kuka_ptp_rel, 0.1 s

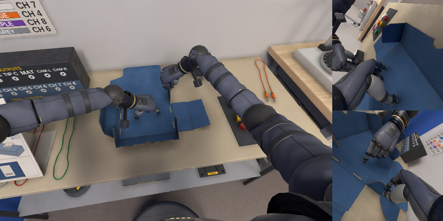R joints 51 18 -39 62 71 -71 -75, 652 -107 61, 26 0 -96, 1 100 0, 0, tips 15 41 124, 16 53 125, 6 45 63, -10 42 56, -22 42 51. L joints 71 27 -99 86 81 -33 -31, 540 6 16, 21 2 -98, -9 100 0, 57, tips 15 3 124, 14 -95 125, 6 -44 74, -10 -40 66, -22 -40 59. Torso joints 754. Camera 119 -11 617, 58 -9 -81, -15 -99 0

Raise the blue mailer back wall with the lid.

R: PTP_REL {A1 -0.33, A2 0.48, A3 0.04, A4 1.42, A5 -0.09, A6 -0.31, A7 0.86}
L: PTP_REL {A1 0.01, A2 0.02, A3 -0.01, A4 0.05, A5 -0.05, A6 0.00, A7 0.06}
L: GRIP(54.4)
